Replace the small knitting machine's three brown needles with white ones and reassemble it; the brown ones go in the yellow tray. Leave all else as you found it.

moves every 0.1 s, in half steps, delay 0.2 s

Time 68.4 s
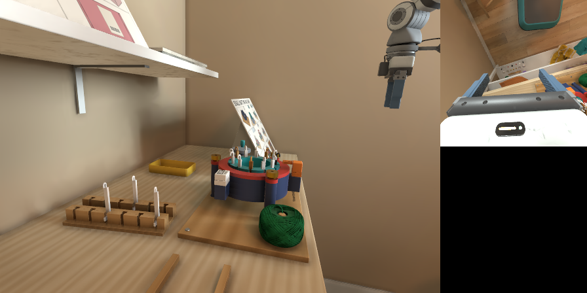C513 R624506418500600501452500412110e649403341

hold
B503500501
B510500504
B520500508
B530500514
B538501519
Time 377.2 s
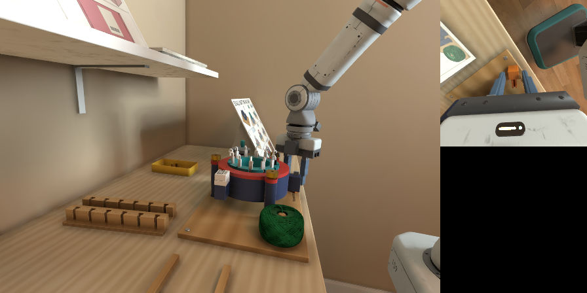C513 R556561406500600500571500429036e598438355

R500504500
hold
R500500500500500500464
R500500500
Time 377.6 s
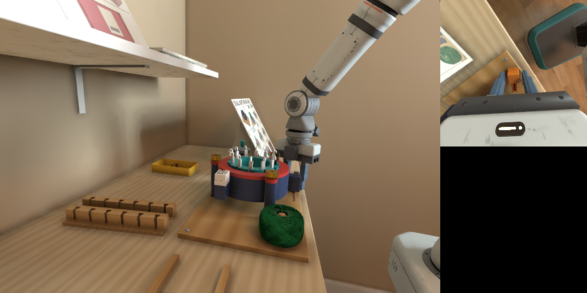C513 R556564406500600500571500430036e596438357

hold
hold
hold
hold
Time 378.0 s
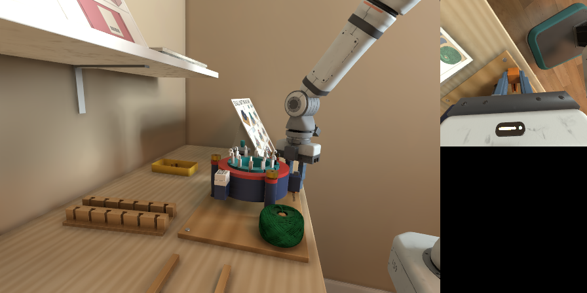C513 R556564406500600500571500430023e596438357

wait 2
R500486500
R500468500
R500438500
R500412500
R499390502
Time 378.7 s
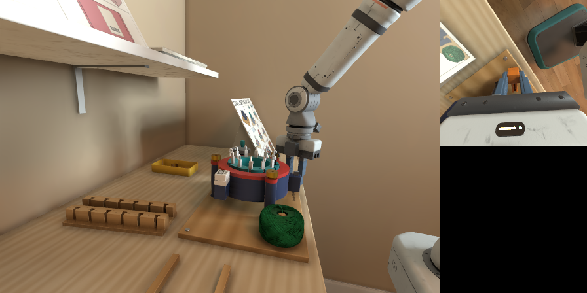C513 R556560406500600500571500430023e598438355

R500382500500502500500
R497394492500510500500
R493414481500522500500
R488448468498542499500
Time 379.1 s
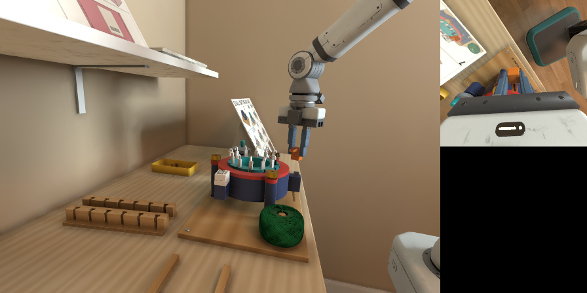C513 R556537406499600501570501429023e607435345

R486476454498560499500
R479494440500576500500
R478500431500586500500
R479504434500584500500
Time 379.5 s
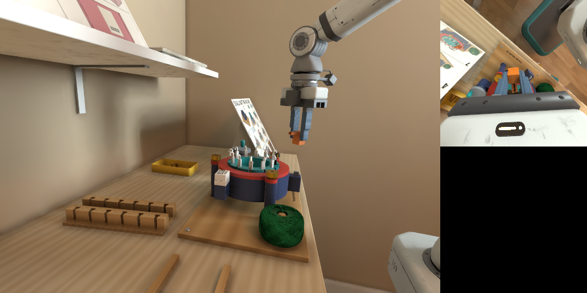C513 R554528398500600500543500409023e612434337

R482504443497574501500
R486506458497556501500
R491508472500540500500
R494518484500522500500
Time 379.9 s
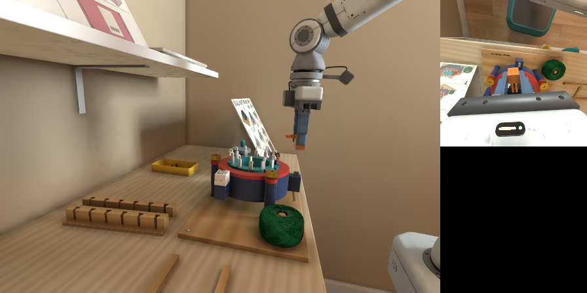C513 R550528386500600500488500401023e616433333

R497524492
R499518497
R500506500
hold
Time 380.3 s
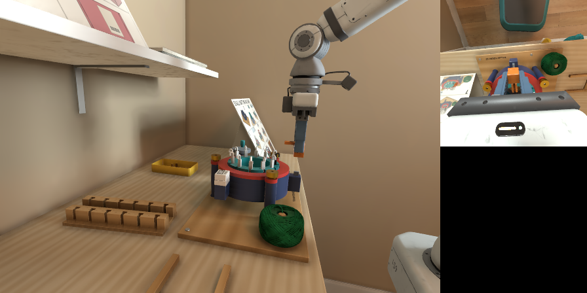C513 R549532383500600500474500403023e616433333

hold
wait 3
R500506500
R500514500
R500528500
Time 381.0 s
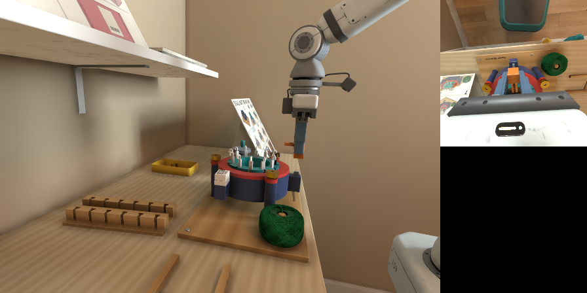C513 R549533383500600500475500403023e616433333

R501536498
R501532498
R500520500
R500510500
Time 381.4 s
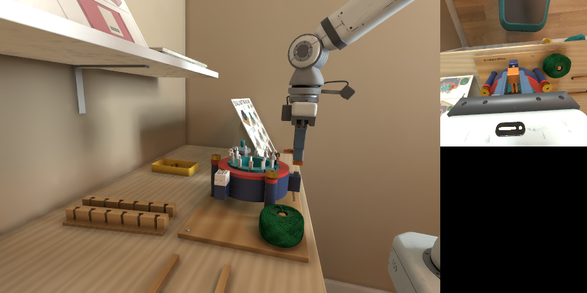C513 R549538383500600500475500403023e613433335

hold
hold
hold
R500500500
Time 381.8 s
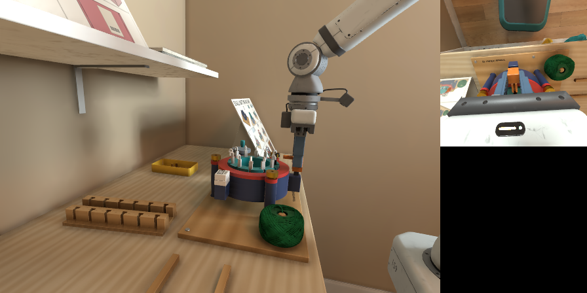C513 R549541383500600500475500403023e612434336

R500504500
R500506500
R500508500
R500508500
R500510500
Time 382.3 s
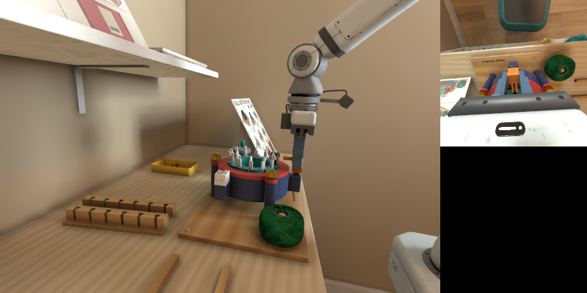C513 R549541383500600500475500403023e612434336

R500512500
R500512500
R500512500
R500516500
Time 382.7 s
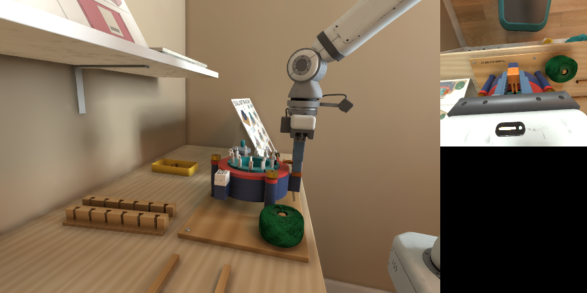C513 R549543383500600500475500403023e611434337

R500520500
R500524500
R500526500
R497500501
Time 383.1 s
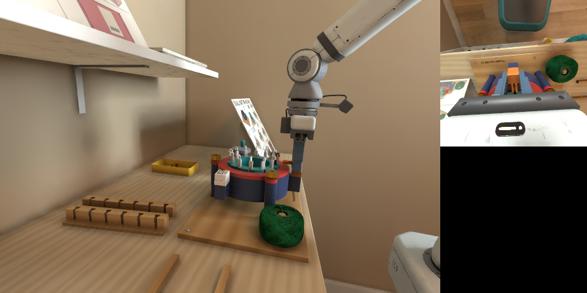C513 R549544383499600500475500403023e610434337

R500500500
hold
hold
hold
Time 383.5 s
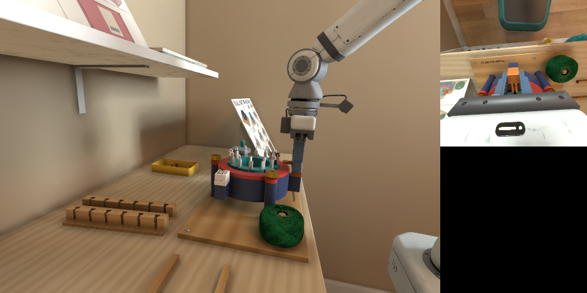C513 R549544383499600500475500403023e611434337

hold
hold
R500498500
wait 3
R500498500500502500513
hold
hold
R500498500500500500500
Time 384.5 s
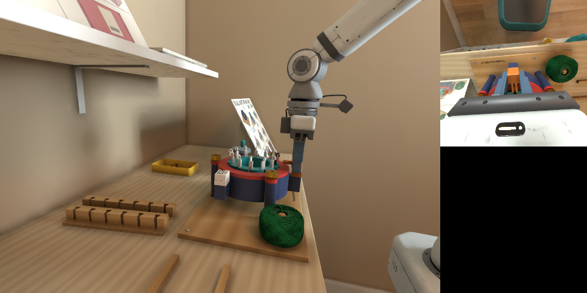C513 R549544383499600500474500403024e611434337

hold
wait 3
R501490498
R501474498
R502448501
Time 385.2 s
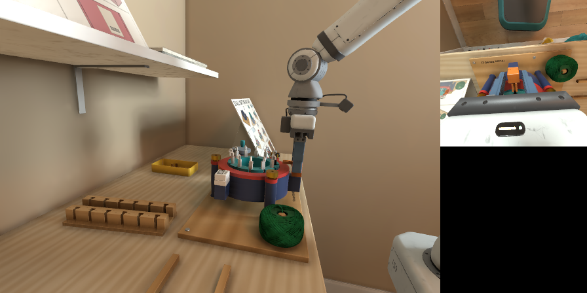C513 R549543383499600500474500403036e611434337

R504426500
R522408495
R543404488500500500540
R558418484500500500540
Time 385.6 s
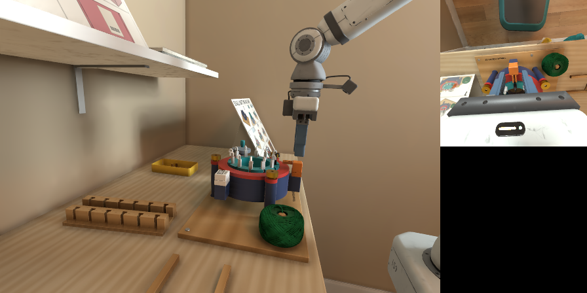C513 R550531382499600500474500403036e616433333

R560442483499500497540
R548464486499500497540
R533478491500500500540
R515490496500500500540
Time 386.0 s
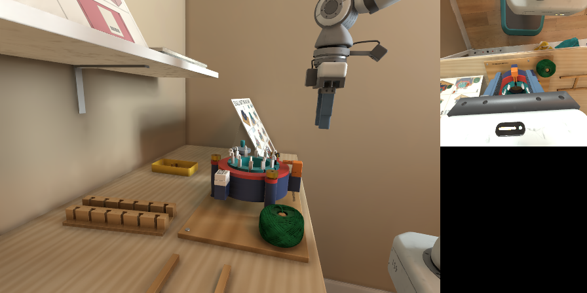C513 R560517380499600500474500403052e628435323

R504498500500500500540
hold
hold
hold
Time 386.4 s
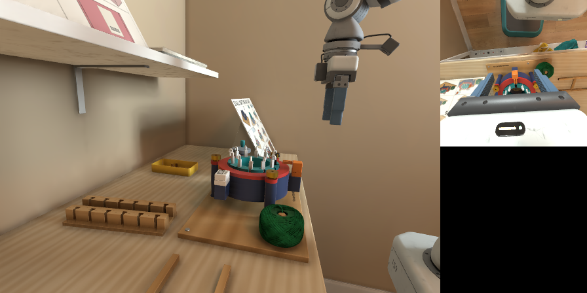C513 R564514379499600500474500403092e632436319

R500500500
hold
hold
hold
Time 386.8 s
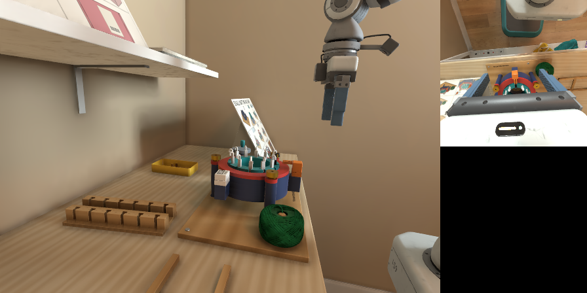C513 R564514379499600500474500403110e632436319

hold
hold
hold
hold
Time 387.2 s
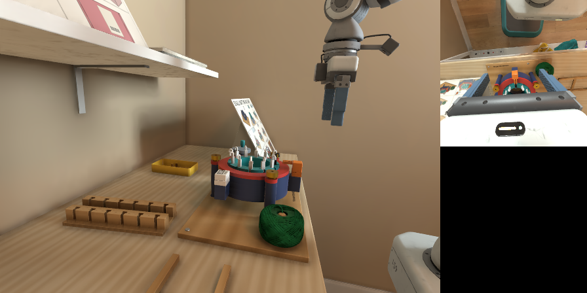C513 R564514379499600500474500403110e632436319

hold
hold
hold
hold
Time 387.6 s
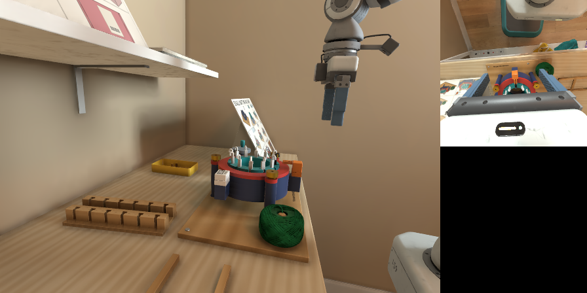C513 R564514379499600500474500403110e632436319

done
